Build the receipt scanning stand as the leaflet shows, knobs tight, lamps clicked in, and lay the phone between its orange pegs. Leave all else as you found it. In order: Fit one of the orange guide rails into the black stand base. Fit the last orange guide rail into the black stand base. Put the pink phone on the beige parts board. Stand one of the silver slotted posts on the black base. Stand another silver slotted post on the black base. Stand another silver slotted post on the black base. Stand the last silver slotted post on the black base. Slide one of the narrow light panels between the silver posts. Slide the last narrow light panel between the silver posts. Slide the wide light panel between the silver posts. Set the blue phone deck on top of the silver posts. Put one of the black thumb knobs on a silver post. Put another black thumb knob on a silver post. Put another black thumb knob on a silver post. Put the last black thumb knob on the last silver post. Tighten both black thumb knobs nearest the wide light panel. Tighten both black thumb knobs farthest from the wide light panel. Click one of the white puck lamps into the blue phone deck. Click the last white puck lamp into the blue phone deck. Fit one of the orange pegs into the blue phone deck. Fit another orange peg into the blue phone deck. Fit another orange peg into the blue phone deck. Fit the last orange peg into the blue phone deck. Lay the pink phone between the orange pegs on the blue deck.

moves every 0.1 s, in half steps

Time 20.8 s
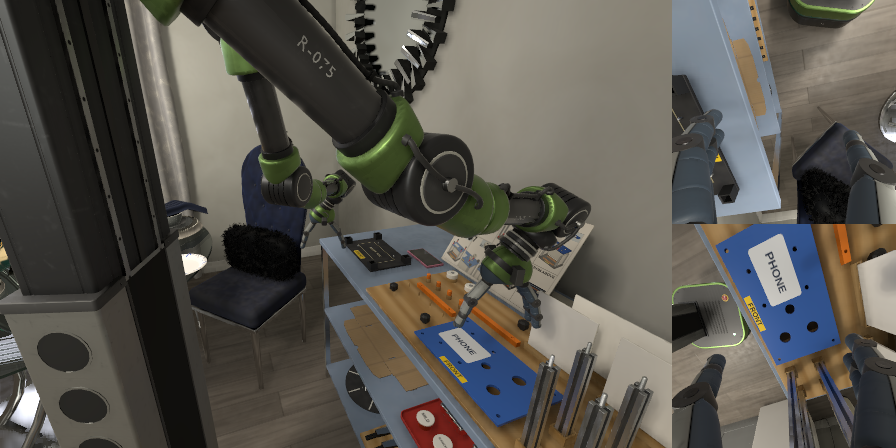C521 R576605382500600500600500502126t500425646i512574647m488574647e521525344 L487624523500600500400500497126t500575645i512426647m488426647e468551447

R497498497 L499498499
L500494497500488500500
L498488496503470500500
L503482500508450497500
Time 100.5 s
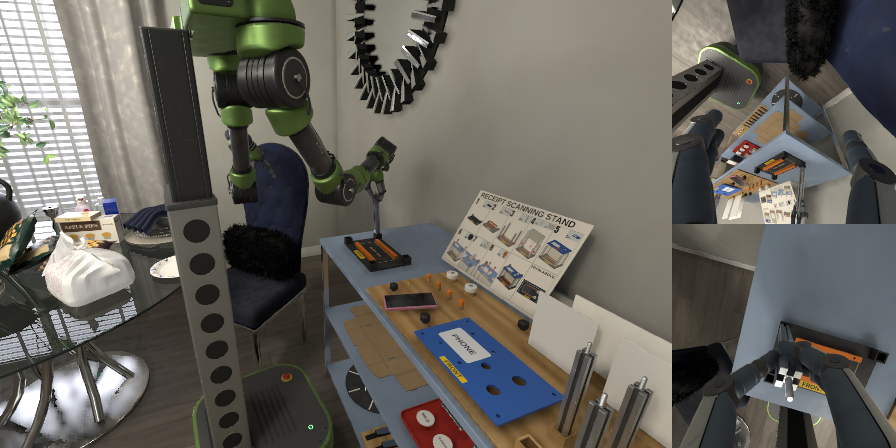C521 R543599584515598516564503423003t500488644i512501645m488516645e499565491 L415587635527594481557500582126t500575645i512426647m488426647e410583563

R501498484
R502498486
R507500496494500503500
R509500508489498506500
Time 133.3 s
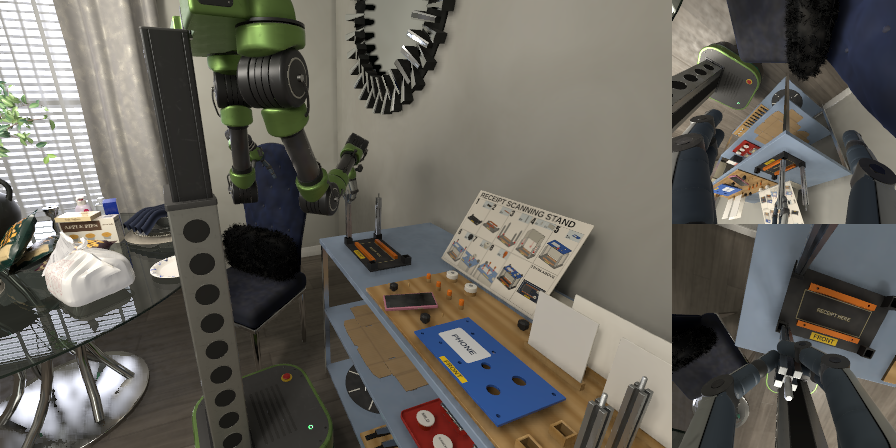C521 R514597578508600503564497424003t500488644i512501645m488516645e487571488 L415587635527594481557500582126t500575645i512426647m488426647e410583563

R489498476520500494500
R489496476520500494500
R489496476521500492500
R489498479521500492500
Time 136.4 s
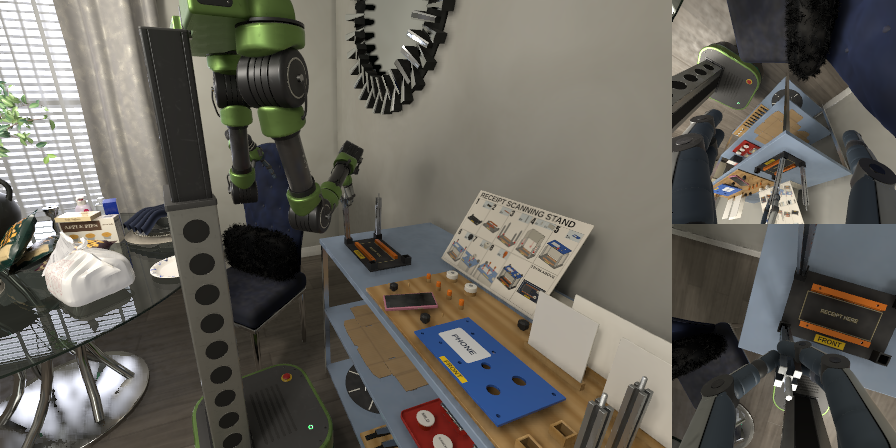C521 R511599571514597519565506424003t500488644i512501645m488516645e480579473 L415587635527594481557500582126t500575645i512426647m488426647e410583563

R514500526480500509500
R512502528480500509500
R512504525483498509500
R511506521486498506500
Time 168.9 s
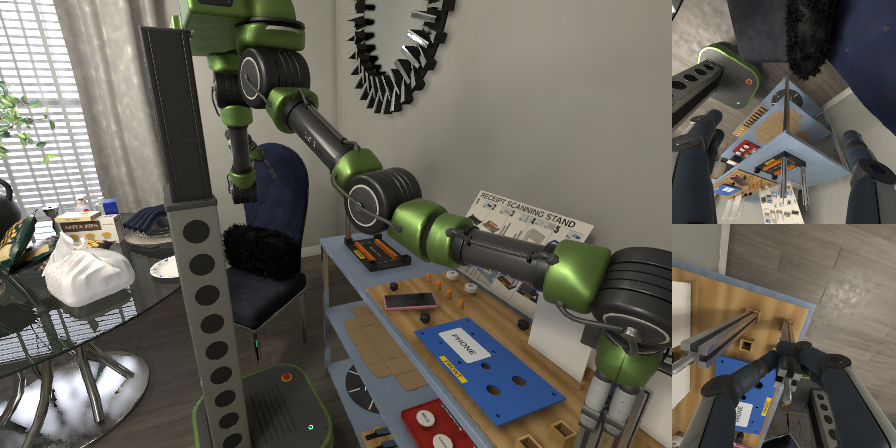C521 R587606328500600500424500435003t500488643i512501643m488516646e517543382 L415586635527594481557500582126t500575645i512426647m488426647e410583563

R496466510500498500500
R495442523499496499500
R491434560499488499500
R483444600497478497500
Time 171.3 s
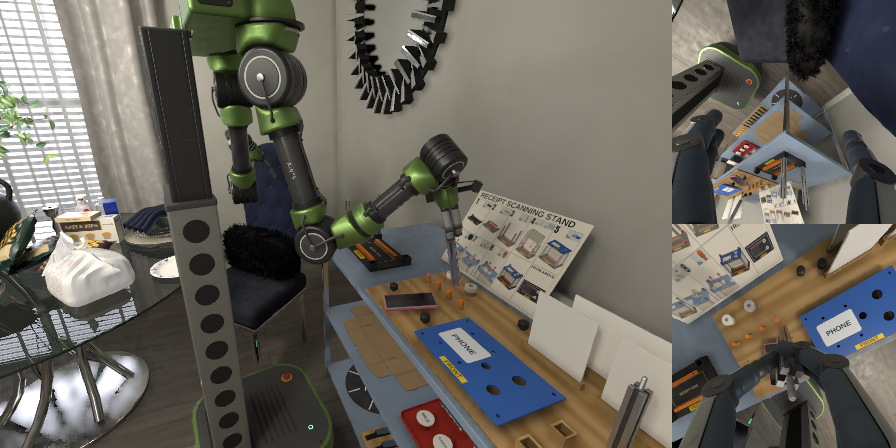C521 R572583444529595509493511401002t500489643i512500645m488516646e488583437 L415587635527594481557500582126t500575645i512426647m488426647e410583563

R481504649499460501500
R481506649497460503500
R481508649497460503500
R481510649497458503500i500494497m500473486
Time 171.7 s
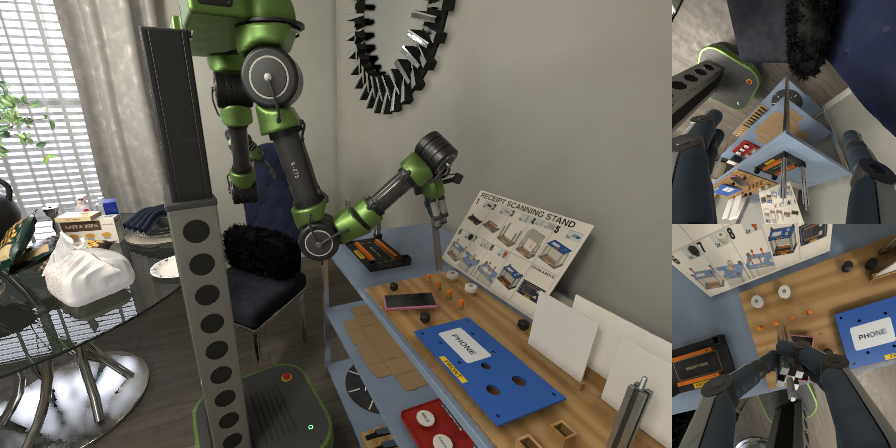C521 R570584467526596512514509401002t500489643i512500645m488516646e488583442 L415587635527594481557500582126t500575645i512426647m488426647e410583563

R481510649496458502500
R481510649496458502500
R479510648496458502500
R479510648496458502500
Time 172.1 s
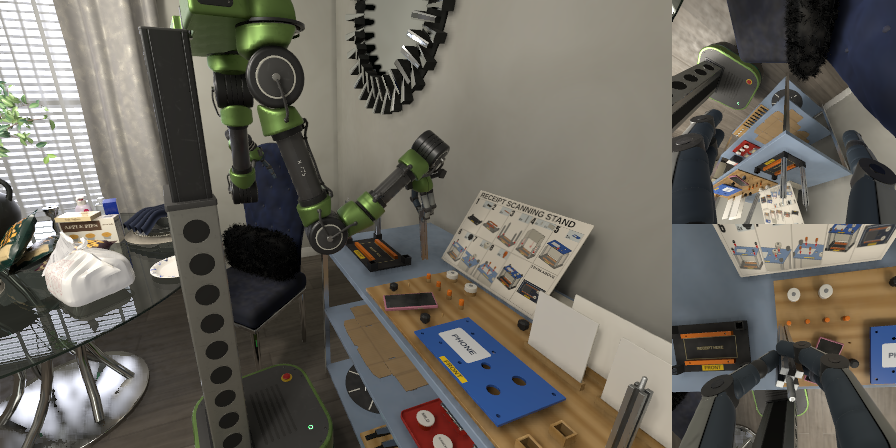C521 R567586491521597515535506407002t500489643i512500644m488516646e492582448 L415587635527594481557500582126t500575645i512426647m488426647e410583563

R481510646494458503500
R481508644494458503500
R483508632496462502500
R484508614496468502500
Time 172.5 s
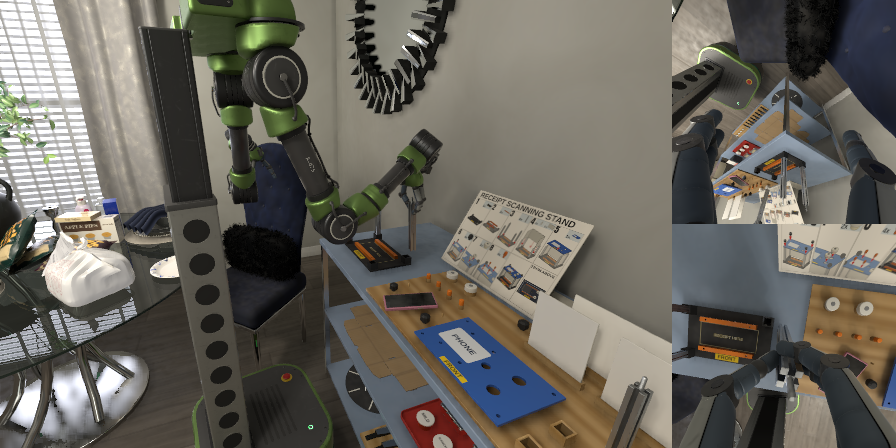C521 R564588513516597515555504416002t500489643i512500644m488516646e498579457 L415587635527594481557500582126t500575645i512426647m488426647e410583563

R489516582497476500500t500519491m500472485
R492522550500484500500
R495526523
R497526509
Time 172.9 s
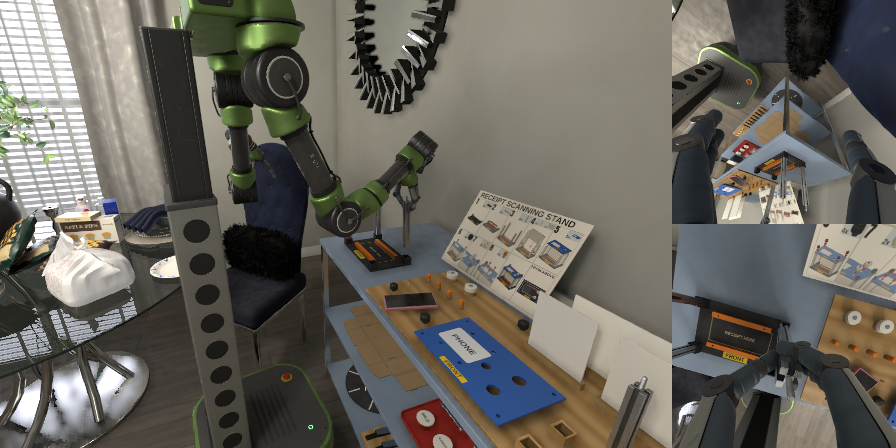C521 R563591524515598516563503423003t500488644i512500644m488516646e500577462 L415587635527594481557500582126t500575645i512426647m488426647e410583563

R497524500
R499520499
R500518497
R500516497
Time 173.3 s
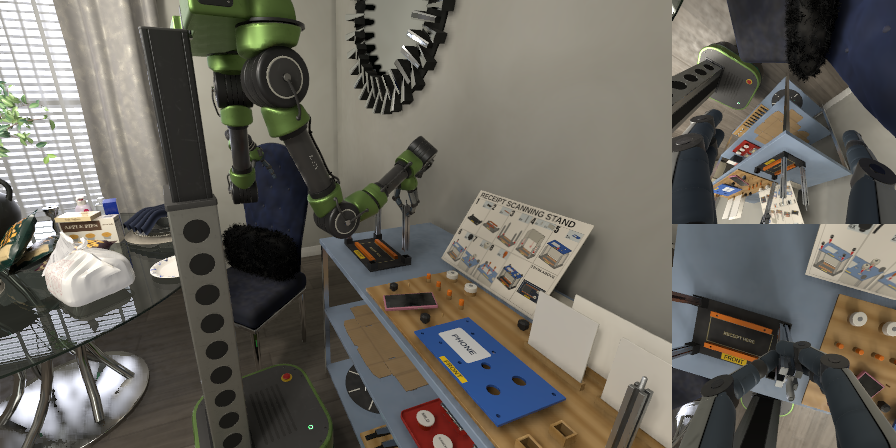C521 R562594525515598516564503423003t500488644i512500644m488516646e499578462 L415587635527594481557500582126t500575645i512426647m488426647e410583563

R498512496
R498508496i500495498
hold
hold
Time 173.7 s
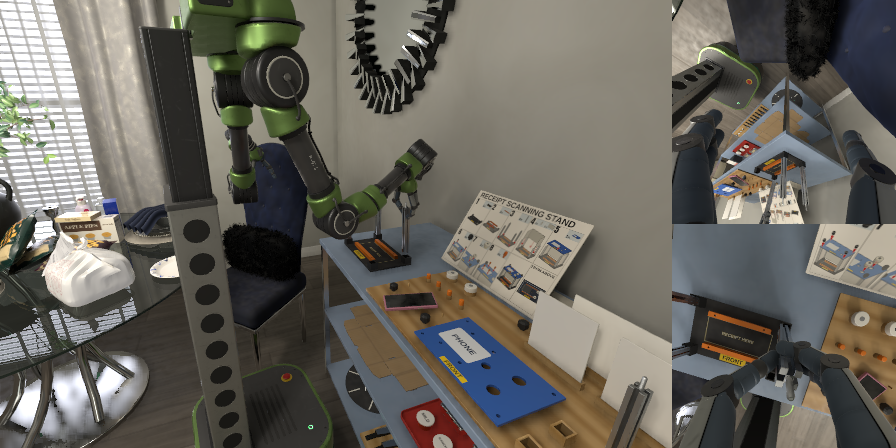C521 R562596525514598516564503423003t500488644i512501645m488516646e498578461 L415587635527594481557500582126t500575645i512426647m488426647e410583563

hold
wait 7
Rt500519491m500472484
hold
hold
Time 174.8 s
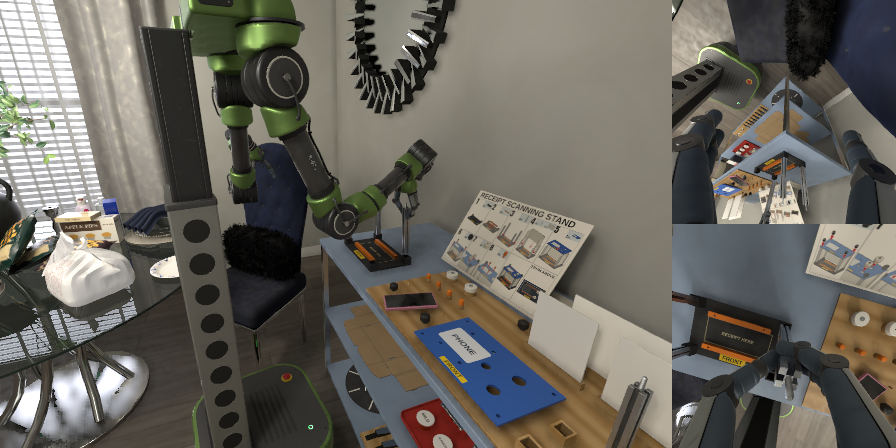C521 R562596525514598516564503423003t500488644i512500645m488515646e498578461 L415587635527594481557500582126t500575645i512426647m488426647e410583563

hold
hold
R501500496
hold
hold
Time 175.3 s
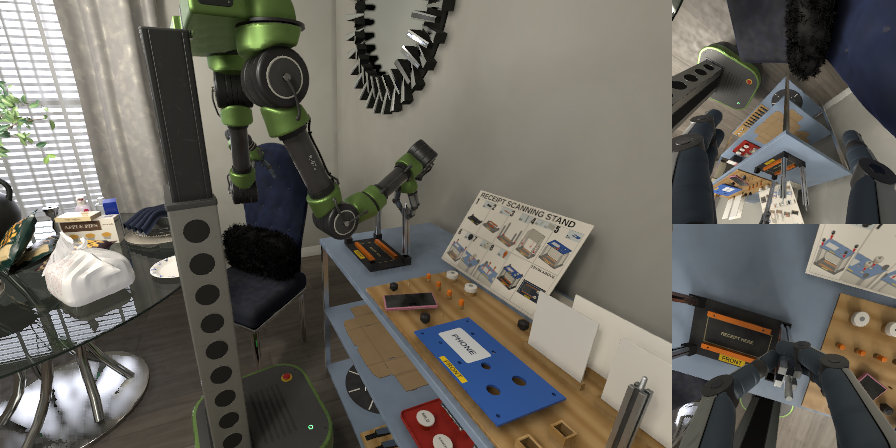C521 R563597525514598516564503423003t500488644i512500645m488515646e498578461 L415587635527594481557500582126t500575645i512426647m488426647e410583563

hold
R503504500
R509510503i500496498m500472484
R509514503
R504514501
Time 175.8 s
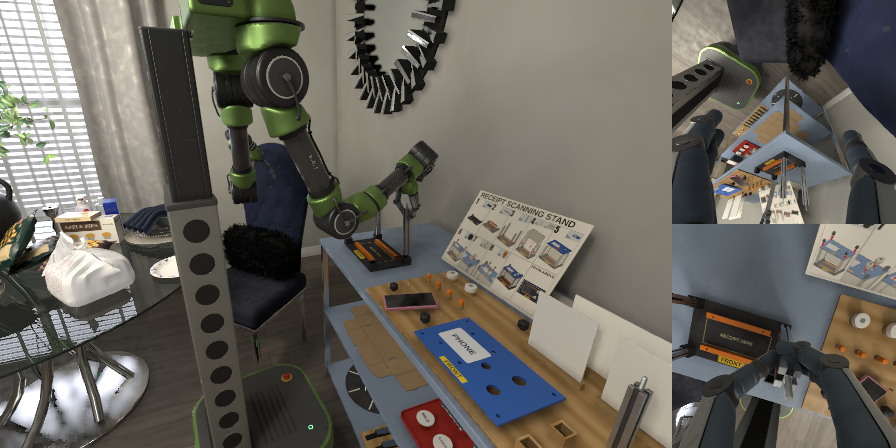C521 R563597525514598516564503423003t500488644i512500645m488515646e499578461 L415587635527594481557500582126t500575645i512426647m488426647e410583563

R501512499
hold
R496504496
R491500495
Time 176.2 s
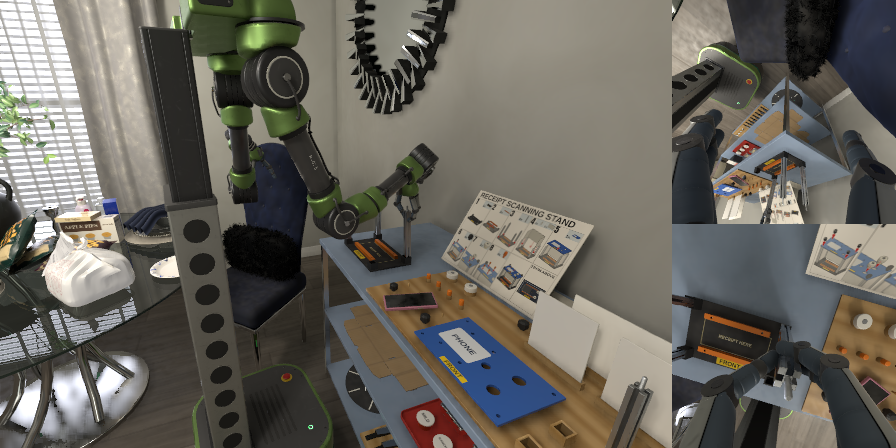C521 R564600525514598516564503423003t500488644i512500645m488515646e498578461 L415587635527594481557500582126t500575645i512426647m488426647e410583563

R487500493
R487498493
R491498492
R497498489
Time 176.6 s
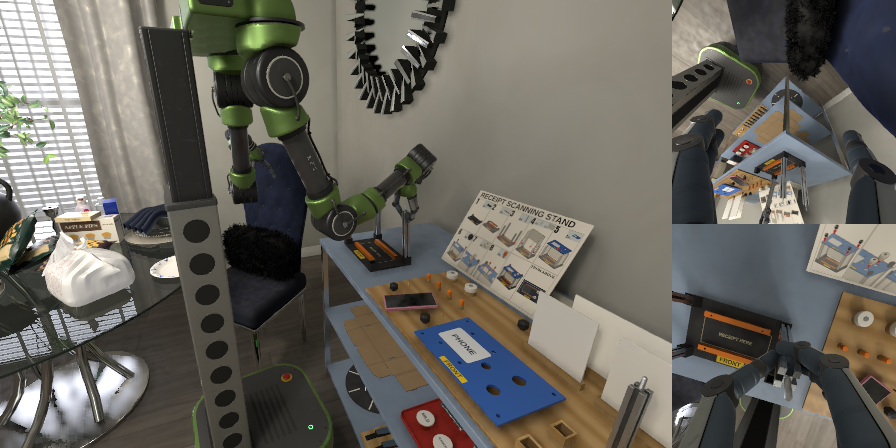C521 R562600525515598516564503423003t500488644i512500645m488515646e497579461 L415587635527594481557500582126t500575645i512426647m488426647e410583563

R500500486
R502500486499500501500
R505502494494500503500
R510502504490500507500
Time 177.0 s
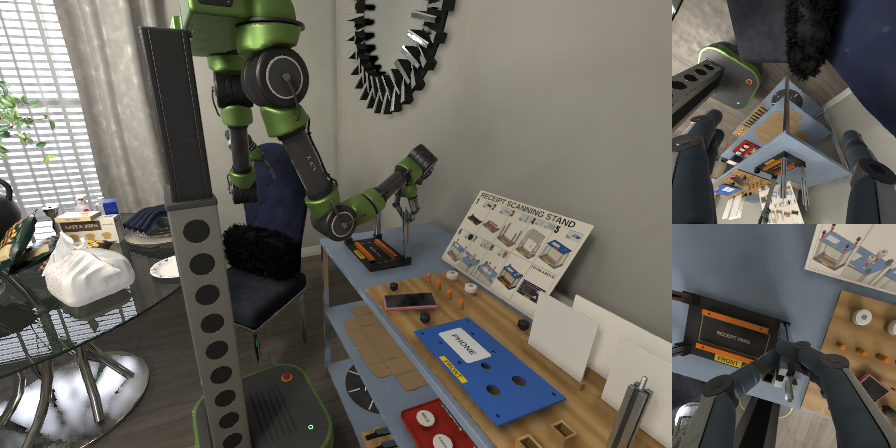C521 R563600523514598516564503423003t500488644i512500644m488515646e497579460 L415587635527594481557500582126t500575645i512426647m488426647e410583563

R513502515486500509500
R516502521485500510500t500519491i500497498m500471483
R515504522485500510500
R513504521486500509500
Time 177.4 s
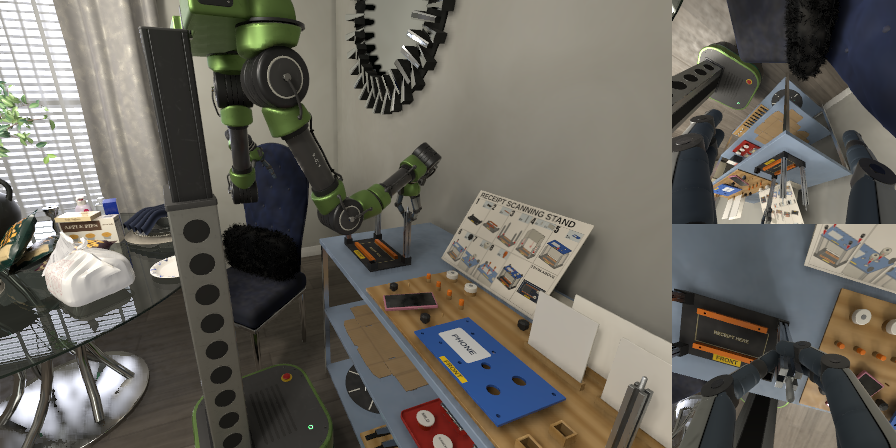C521 R565601526509599508564501423003t500488644i512500644m488515646e502575465 L415587635527594481557500582126t500575645i512426647m488426647e410583563

R512502517489500506500
R509502514490500505500
hold
hold
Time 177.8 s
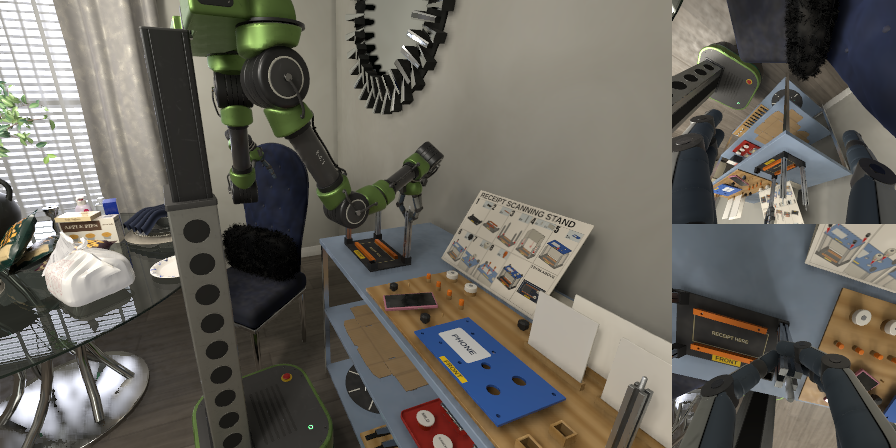C521 R566601529506600503564499423003t500488644i512501644m488515646e506573468 L415587635527594481557500582126t500575645i512426647m488426647e410583563

R500500500i500498499
hold
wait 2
R500504500
R503510503499500501500
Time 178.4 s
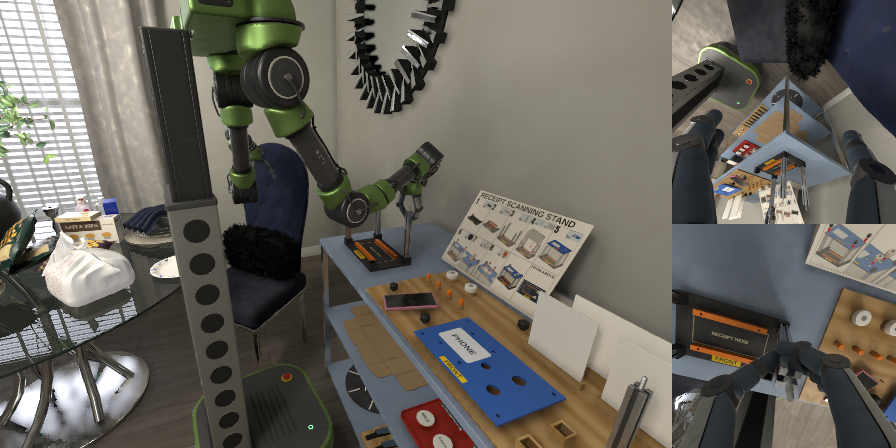C521 R567602529505600502564498423003t500488644i512501644m488515646e506573468 L415587635527594481557500582126t500575645i512426647m488426647e410583563

R504516504
R503518503
R501518501
R499516499
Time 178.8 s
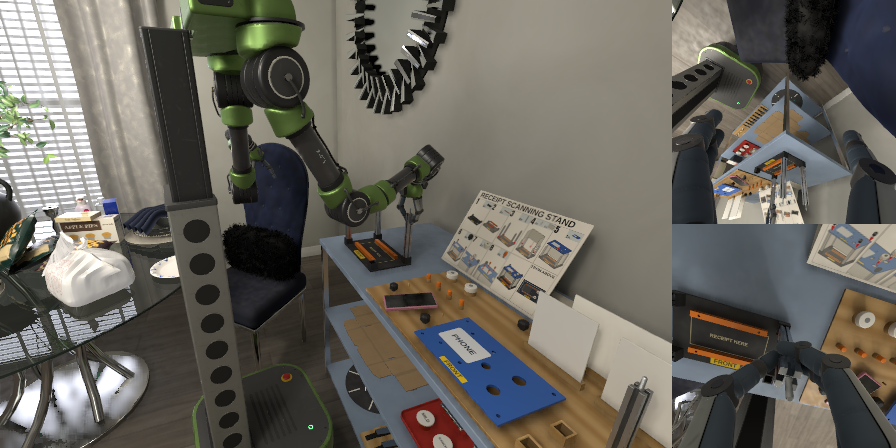C521 R567605530505600502564498423003t500488644i512501644m488515646e507572469 L415587635527594481557500582126t500575645i512426647m488426647e410583563

hold
hold
R500504497
hold
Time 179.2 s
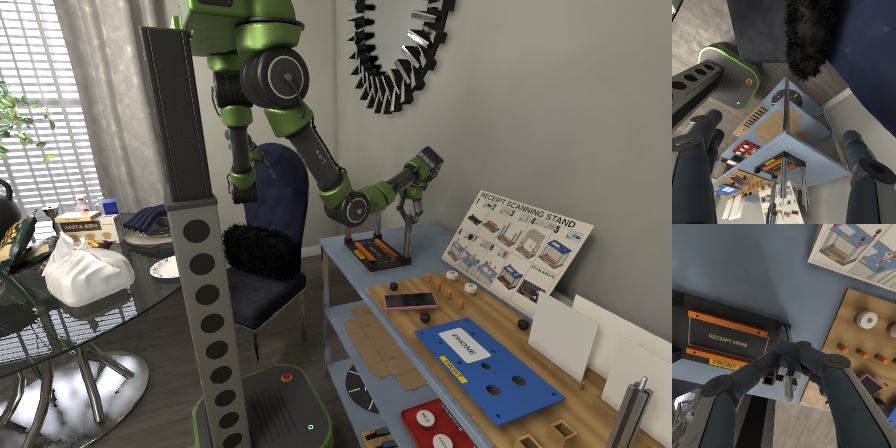C521 R567606530505600502564498423003t500488644i512501644m488515645e506572469 L415587635527594481557500582126t500575645i512426647m488426647e410583563

hold
R500502497
Rt500514494i500499500m500478489
Rt500505498m500492497
Rt500499500i500501500m500501500
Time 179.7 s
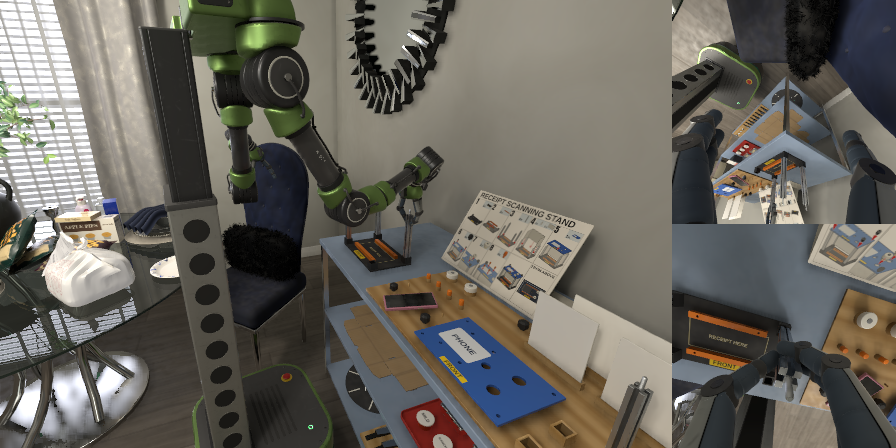C521 R567606530505600502564498423004t500487644i512501644m488516646e507572469 L415587635527594481557500582126t500575645i512426647m488426647e410583563

Rt500498500i500502500m500501500
Rt500497500i500504500m500502500
Rt500496500i500505500m500503500
Rt500486500i500522501m500513500
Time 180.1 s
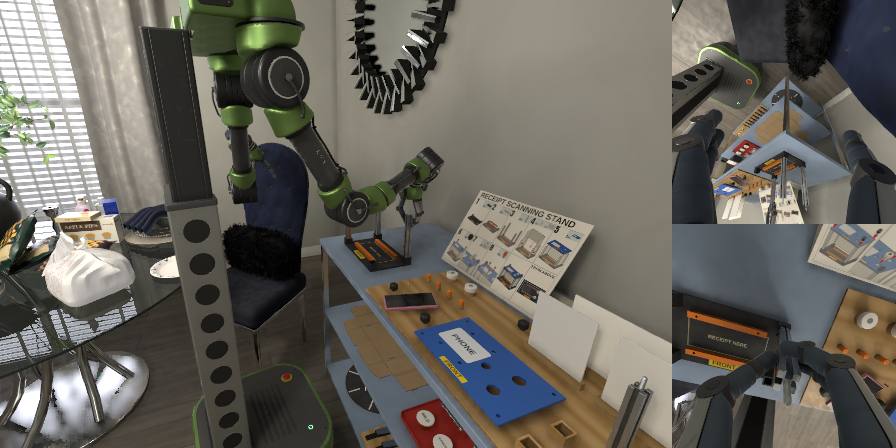C521 R567606530505600502564498423013t500483644i512506644m488520646e506572469 L415587635527594481557500582126t500575645i512426647m488426647e410583563

Rt500486501i500523502m500513501
Rt500491501i500518502m500507501
Rm500500501
Rm500498500
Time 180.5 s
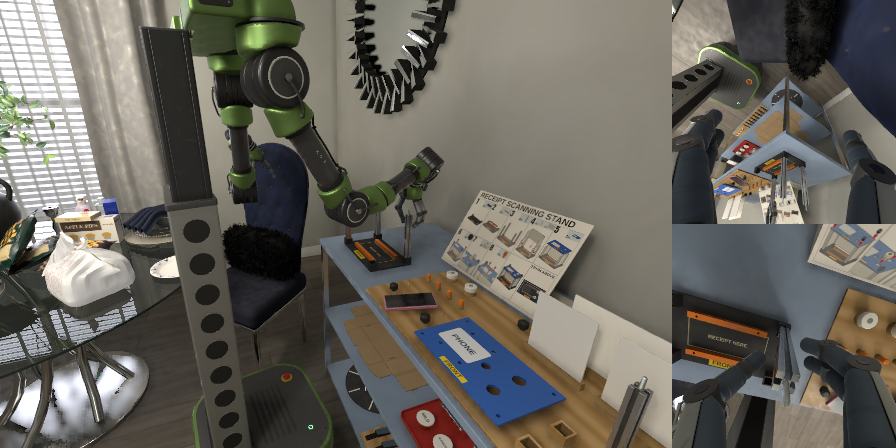C521 R567606530505600502564498423039t500471645i512526646m488529647e506572469 L415587635527594481557500582126t500575645i512426647m488426647e410583563

Ri500502500
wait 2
R500474497
R500450497
R500430497501502499500
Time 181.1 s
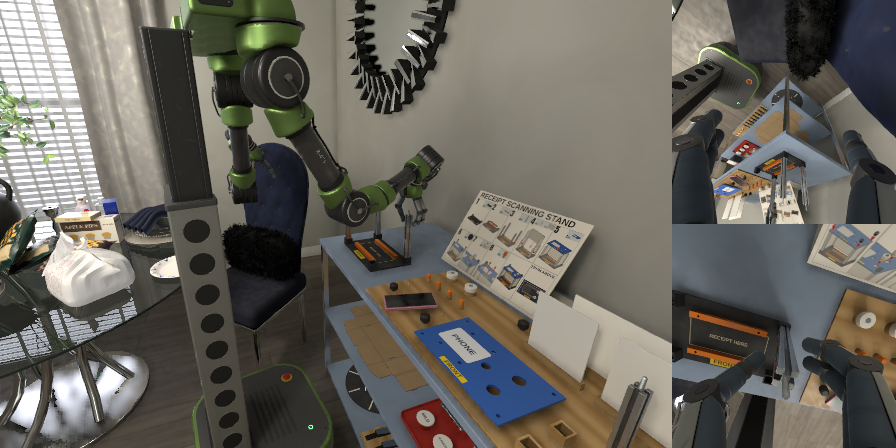C521 R567605530505600502564498423039t500471645i512528646m488528647e507572469 L415587635527594481557500582126t500575645i512426647m488426647e410583563

R500428497501502499500
R500436497
R498448496500500500500
R497466497499498501500
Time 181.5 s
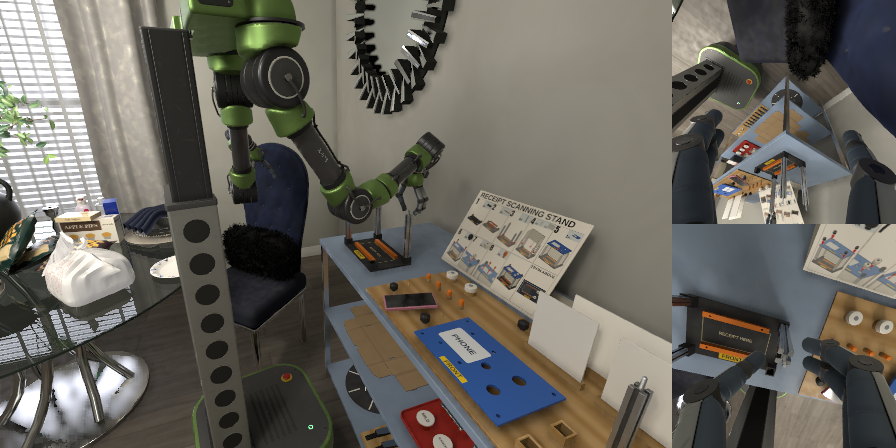C521 R567593530506600502563498422040t500471645i512528646m488528647e509570471 L415587635527594481557500582126t500575645i512426647m488426647e410583563

hold
hold
hold
hold
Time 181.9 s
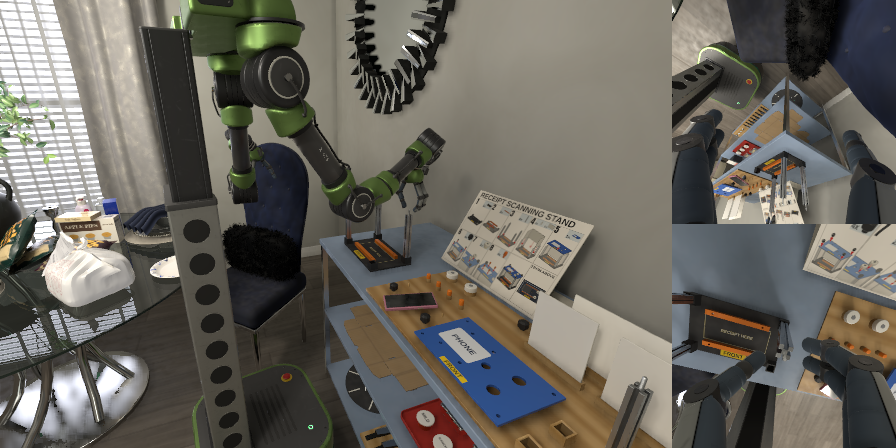C521 R567591530505600502564498423040t500471645i512528646m488528647e510570471 L415587635527594481557500582126t500575645i512426647m488426647e410583563

R498498496
R500488497e501490501 L500488497e500490500
R500472497e501474501 L500472497e500474500
R500452497e501456501 L500452497e500456503
R498436496e503444503 L498436496e499444504
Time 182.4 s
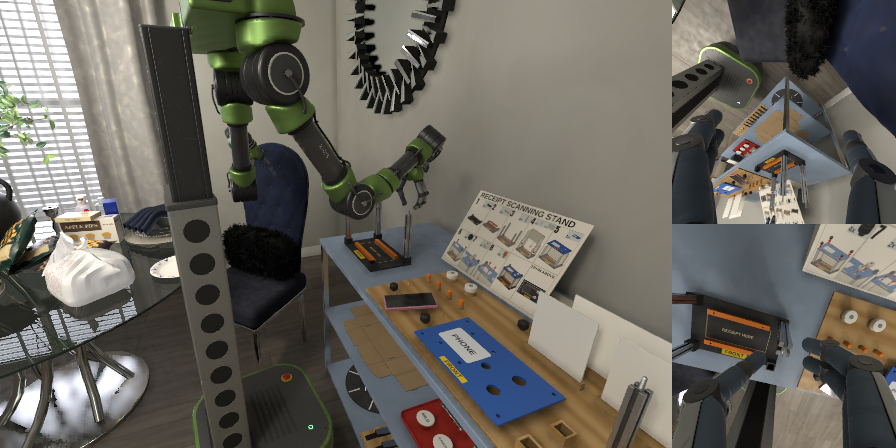C521 R567588530505600502564498423040t500471645i512528646m488528647e510567471 L415584635527594481557500582126t500575645i512426647m488426647e410580563

R498430496e503438503 L498428496e499440507
R498432496e503438503 L497430497e499440504
R500438497e501440501 L499436499e500440503
R500450497e499442499 L500450497e501442496
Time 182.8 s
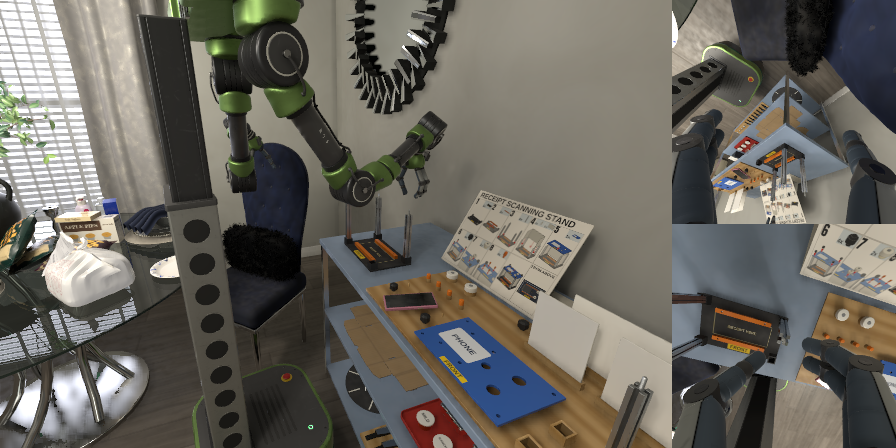C521 R567579530505600502564498423040t500471645i512528646m488528647e510557472 L415574635527594481557500582126t500575645i512426647m488426647e410571564

R500468497e497456497 L500468497e503456491
hold
hold
hold
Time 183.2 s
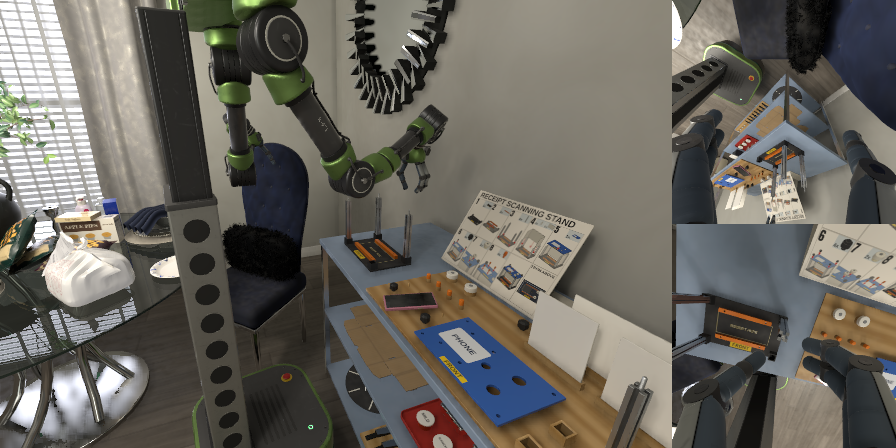C521 R567574530505600502564498423040t500471645i512528646m488528647e510552471 L415569635527594481557500582126t500575645i512426647m488426647e410565563

R499496499
hold
hold
B500499500
B498492506
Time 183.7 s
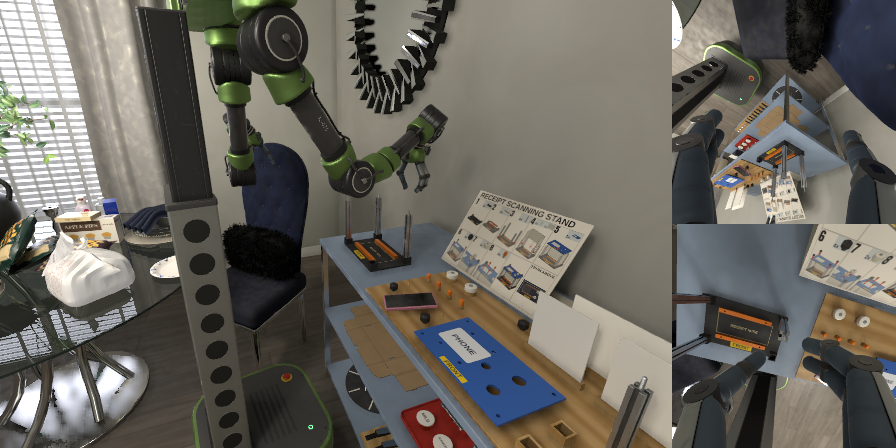C521 R567574530505600502564498423040t500471645i512528646m488528647e510552471 L415569635527594481557500582126t500575645i512426647m488426647e410565563

B496478516
B494462528
B492452534
B492451535
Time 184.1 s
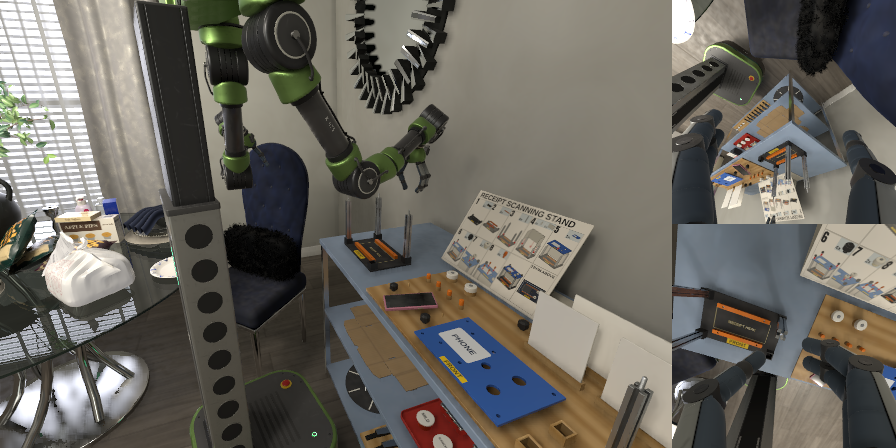C521 R567574528505600502569498428040t500471645i512528646m488528647e514552464 L409570622529594483551500586126t500575645i512426647m488426647e409565548

B493458529
B496473519
hold
hold
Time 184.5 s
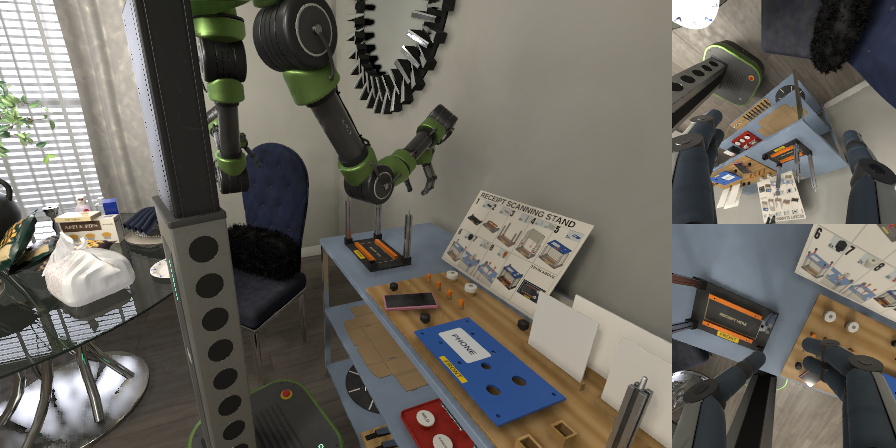C521 R570574521504600503573499432040t500471645i512528646m488528647e519552458 L406568606529595486546499589126t500575645i512426647m488426647e409565536

hold
hold
L500492486
hold
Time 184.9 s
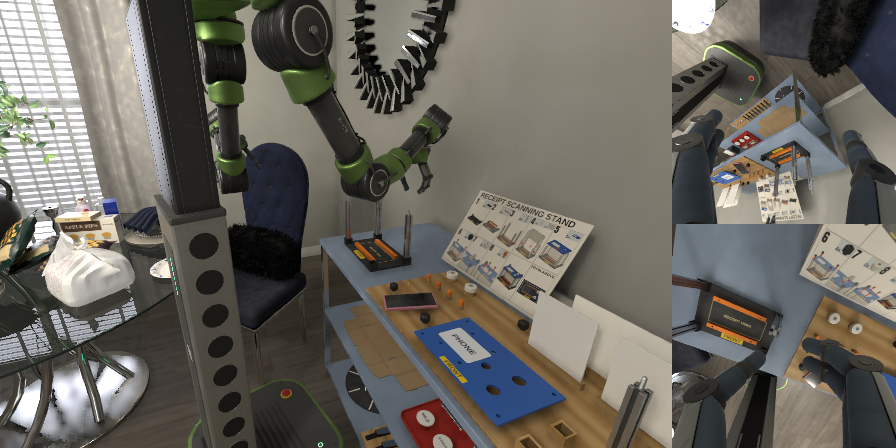C521 R568574525505600502573498432040t500471645i512528646m488528647e519552458 L404570610530594484546500589126t500575645i512426647m488426647e408565537

hold
hold
hold
hold
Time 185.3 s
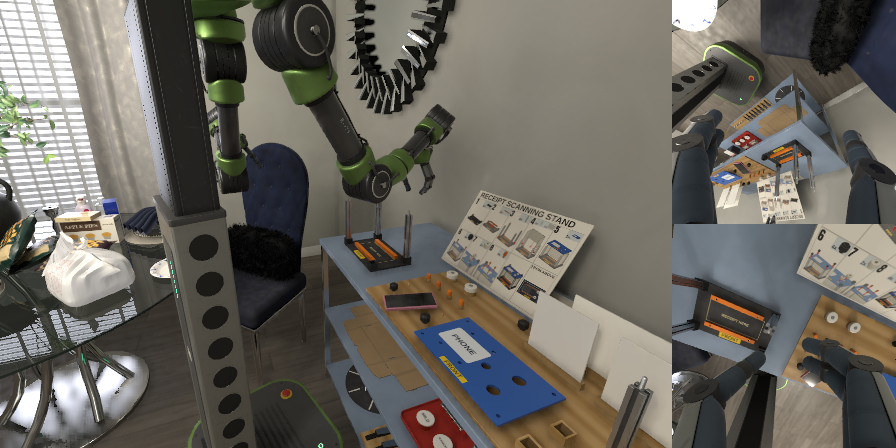C521 R569574523505600502573498432040t500471645i512528646m488528647e519552458 L405569608529594485546500589126t500575645i512426647m488426647e409565537

hold
hold
hold
hold
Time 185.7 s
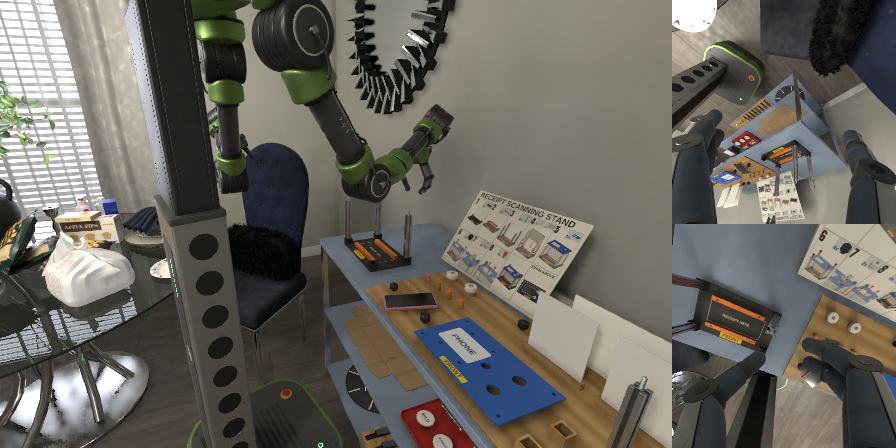C521 R568574524505600502573498432040t500471645i512528646m488528647e519552458 L404569609530594485546500589126t500575645i512426647m488426647e409565537

R506500470506512497500t500501500m500499500
R512502440513524495500t500505499i500496499m500495499
R518506399513534495500t500502500i500498500m500498500
R521508369511538497500t500507499i500495499m500495499
